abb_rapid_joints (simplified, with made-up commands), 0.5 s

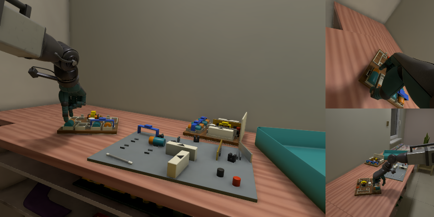R joints 14 76 85 23 -45 -41, 685 -87 65, -1 -1 -100, 97 26 -1, 33, tips 15 12 122, 15 84 123, 6 36 86, -9 31 76, -19 33 68. Torso joints 703. Base. Camera -6 -466 244, 98 7 -18, 8 -99 6
MoveAbsJ [13.6,76.0,85.2,23.4,-45.3,-40.6], v10, fine, tool0;
g_MoveTo 32.9;
Set_thumb [15.1,11.9,122.0];
Set_index [15.4,83.5,123.0];
Set_middle [6.0,36.0,86.3];
Set_ring [-9.0,31.4,76.3];
Set_little [-18.7,32.7,68.1];
Set_torso [702.8];
Set_base [0.0,0.0,0.0];

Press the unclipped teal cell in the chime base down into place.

MoveAbsJ [14.8,74.4,68.4,24.7,-44.3,-42.9], v150, fine, tool0;
g_MoveTo 33.1;
Set_thumb [15.1,11.2,122.0];
Set_index [15.2,83.9,123.1];
Set_middle [6.0,36.5,86.5];
Set_ring [-9.0,31.4,77.4];
Set_little [-18.1,32.6,69.8];
Set_base [0.0,-0.1,0.0];
